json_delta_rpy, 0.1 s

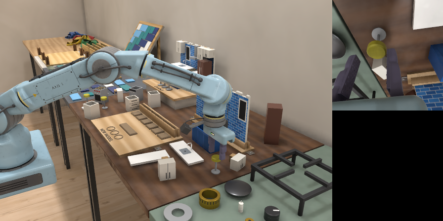R 622 -401 78, 0 1 -100, 0 100 1, 43. Base. Camera 88 -1099 568, 44 82 -38, 88 -48 -2

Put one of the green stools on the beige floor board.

{"arm": {"position": {"x": 0.3, "y": -0.1, "z": -7.4}}}
